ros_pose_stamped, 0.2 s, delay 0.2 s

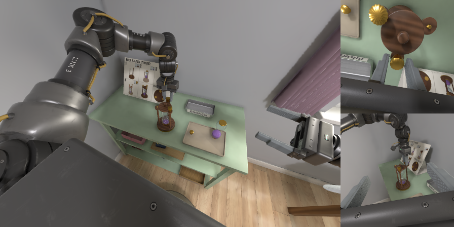R 427 -134 1184, 25 97 -7, 97 -24 8, 110. L 574 271 1003, 0 0 -100, -7 100 0, 32. Camera 121 34 1451, 59 29 -75, 44 -90 0
right_pose: {position: {x: 0.4267, y: -0.1339, z: 1.1840}, orientation: {x: -0.559, y: -0.472, z: -0.556, w: 0.395}}
right_gripper: {position: 0.1100}
left_pose: {position: {x: 0.5742, y: 0.2708, z: 1.0033}, orientation: {x: -0.033, y: 0.999, z: 0.000, w: 0.001}}
left_gripper: {position: 0.0316}

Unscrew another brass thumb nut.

right_pose: {position: {x: 0.4264, y: -0.1340, z: 1.1841}, orientation: {x: -0.559, y: -0.472, z: -0.556, w: 0.395}}
left_pose: {position: {x: 0.5740, y: 0.2704, z: 1.0040}, orientation: {x: 0.419, y: 0.908, z: -0.001, w: 0.001}}
